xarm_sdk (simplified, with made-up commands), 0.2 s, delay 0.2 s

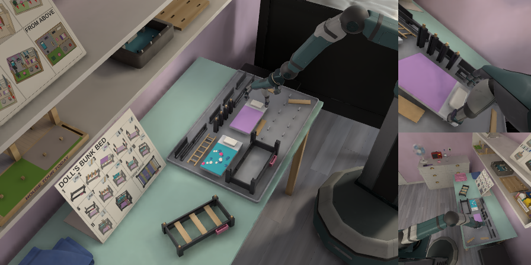R 312 -592 57, 11 3 -99, 22 -97 0, 82, tips 15 -1 125, 21 95 125, 4 95 125. Base. Camera 1544 243 1508, -47 -46 -75, -69 72 -1
arm.set_servo_cartesian([312.3, -592.3, 57.0, -179.8, -6.3, 12.9])
arm.set_gripper_position(722)
arm.move_thumb(15.2, -1.3, 124.6)
arm.move_index(21.0, 95.3, 125.4)
arm.move_middle(4.1, 95.2, 125.4)
base.move(0.0, 0.0, 0.0)

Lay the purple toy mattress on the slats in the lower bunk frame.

arm.set_servo_cartesian([312.2, -592.1, 43.0, -180.0, -6.3, 13.0])
arm.move_thumb(15.3, -1.7, 124.8)
arm.move_index(21.0, 95.5, 125.6)
